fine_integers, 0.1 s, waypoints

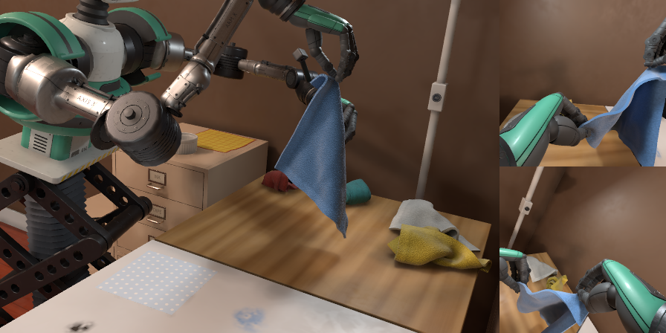R 612 -67 528, 24 5 -97, 94 24 25, 0, tips 15 49 121, 21 55 125, 4 54 124, -13 51 122, -28 52 110. L 616 50 380, 2 -81 -59, -98 9 -16, 0, tips 15 -38 125, 21 -52 126, 4 -51 126, -12 -47 121, -27 -49 109. Base. Camera 694 -1023 670, -22 92 -33, 97 25 7
61223,-6692,52838,18236,23385,2828,0,1461,4856,12066,2132,5487,12461,386,5414,12420,-1278,5067,12181,-2762,5231,10962,61629,4958,37958,15346,-18208,9479,0,1492,-3831,12550,2054,-5150,12597,403,-5146,12620,-1243,-4660,12117,-2734,-4893,10941,0,0,0

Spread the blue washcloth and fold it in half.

60155,-6909,52194,18257,23426,2773,0,1714,5713,11712,2029,4480,12051,441,5133,12298,-1278,5102,12179,-2742,5409,10962,61326,5853,38560,15719,-19300,8735,45,1734,-6498,11483,1948,-3623,12021,461,-4483,12285,-1240,-4643,12108,-2795,-5006,10932,-57,-2,1
